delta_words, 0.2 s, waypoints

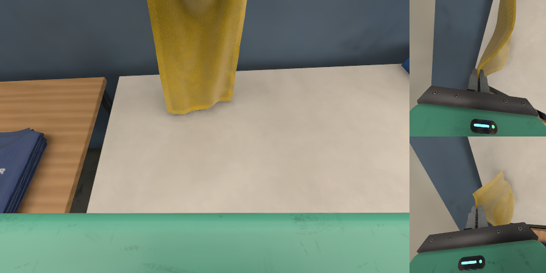R 86 153 571, 1 88 47, -8 47 -88, 3. L -120 176 564, 8 87 49, 14 47 -87, 3. Base. Head 0 57. Camera 666, 0 84 54, 100 0 0

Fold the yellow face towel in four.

R right 17 up 4 away 5 tipaway 2 ccw 4 tipright 2 open 2 L right 6 up 18 away 16 tipaway 2 cw 3 tipleft 6 close 2 B500500500
